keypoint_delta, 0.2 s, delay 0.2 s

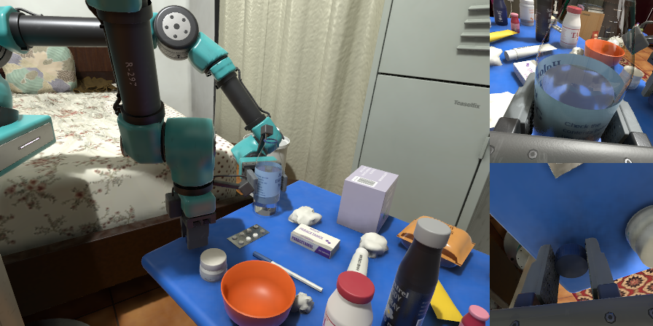R -82 348 472, 0 100 0, 44 0 -90, 30. L 68 296 605, 24 0 -97, -97 0 -24, 59. Camera 1025, 2 38 92, 100 -4 0

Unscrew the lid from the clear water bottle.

R500518500503499496499499504 L500500500504499501496499499
